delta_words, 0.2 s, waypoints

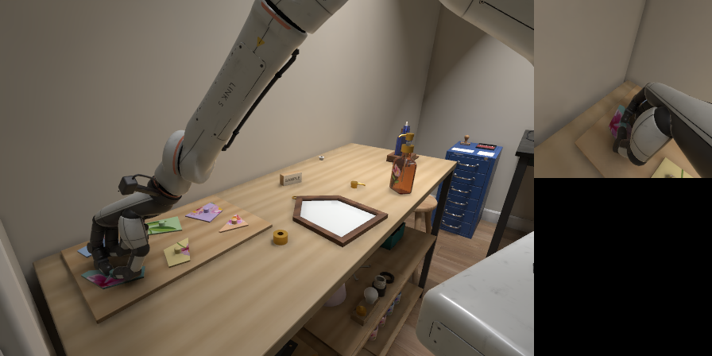R -307 376 434, -16 93 -32, -90 0 44, 0, tips 25 50 154, 26 81 156, 9 62 93, -14 58 83, -31 58 75. Base. Camera 387, 0 36 93, 100 1 0

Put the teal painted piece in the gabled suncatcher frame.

R right 1 up 5 close 1t500502500i500497499m500501499r500501499l500501499 B500500500
